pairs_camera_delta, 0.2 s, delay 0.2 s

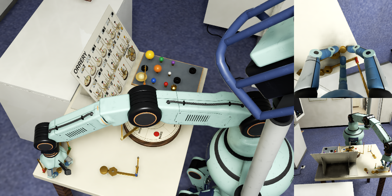R -345 273 1304, -5 58 81, -97 17 -18, 27, tips 0 -22 146, 18 11 147, -18 11 147. Base. Camera 1265, 4 -57 -82

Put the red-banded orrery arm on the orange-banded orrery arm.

position x=-1 y=+6 z=+9 grip=+1 thumb thumb_x=+0 thumb_y=+0 thumb_z=+0 index index_x=+0 index_y=+0 index_z=+0 middle middle_x=+0 middle_y=+0 middle_z=+0
